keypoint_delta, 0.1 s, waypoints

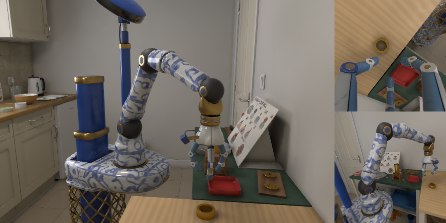R 129 341 754, 0 100 0, 5 0 100, 57, tips 0 -37 146, 31 18 146, -32 18 146. Base. Camera 468, 0 20 98, 100 0 0

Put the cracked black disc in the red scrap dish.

R519468567499500498499500507t500500501i502501501m499500501 B500500500
